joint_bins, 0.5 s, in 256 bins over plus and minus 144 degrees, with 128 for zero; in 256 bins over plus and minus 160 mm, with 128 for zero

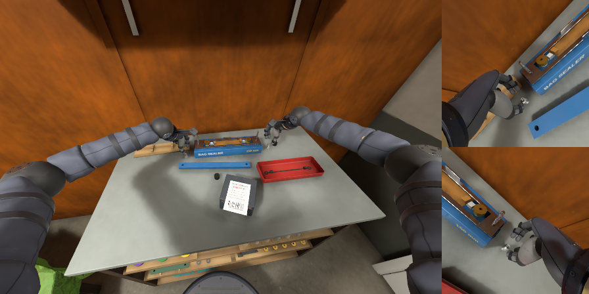R joints 84 40 -93 67 79 -45 16, 712 -255 61, 0 0 -100, 96 27 0, 30, tips 15 24 125, 24 69 125, 6 69 126, -10 40 66, -21 39 60. L joints 74 40 -79 91 49 -65 52, 644 174 63, 0 0 -100, -100 7 0, 30, tips 15 -24 124, 23 -69 125, 6 -69 126, -10 -40 66, -22 -39 60. Torso joints 631. Base. Head 0 43. Camera 133 0 548, 73 0 -68, 0 -100 0

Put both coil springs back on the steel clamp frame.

126 127 126 127 128 131 129 79 128 128 128 128 128 128 128 128 128 128 128 128 128 128 128 125 128 127 127 126 130 129 79 128 128 128 128 128 128 128 128 128 128 128 128 128 128 128 127 128 128 128 128 128
